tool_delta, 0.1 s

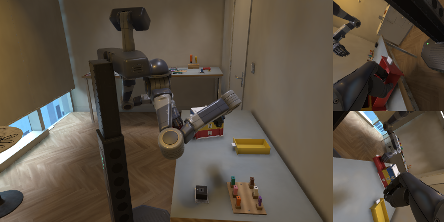R 243 478 1014, 31 90 31, -49 -13 86, 0, tips 15 42 124, 21 51 126, 5 50 125, -12 51 122, -28 53 109. L 53 686 1421, 39 91 -15, 10 12 99, 0, tips 16 -40 123, 21 -52 126, 5 -50 124, -12 -47 121, -28 -49 110. Base. Camera 1570, -1 36 93, 100 4 0

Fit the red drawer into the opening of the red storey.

R500500500t501503499i499497499m500499500r500500500l500501500 L478507509t504457472i496536477m500511493r501506497l500500500 B500500500
